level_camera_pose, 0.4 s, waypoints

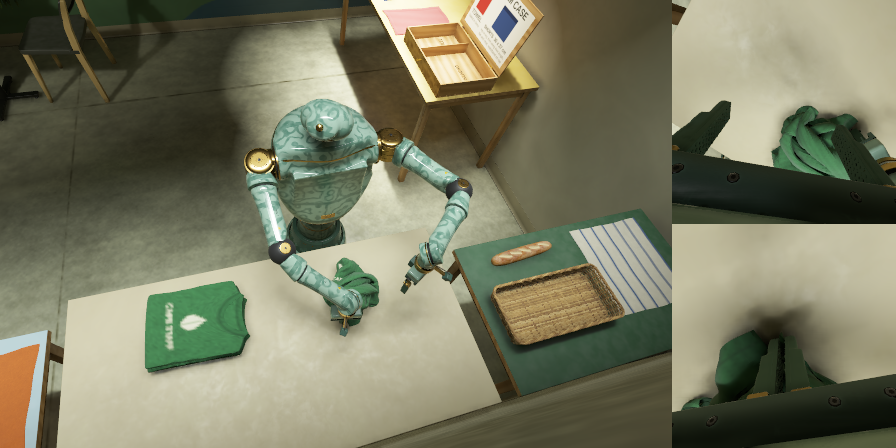R 140 1475 446, -2 100 0, -100 -2 -9, 5. L 380 1262 536, 0 100 0, -71 0 -71, 110. Base. Camera 2293, 7 86 51, 100 -8 0
R535869361498600500400498491005 L595816384500600500429500429110 B500500500

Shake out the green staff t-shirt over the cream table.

R535868361498600500400498491004
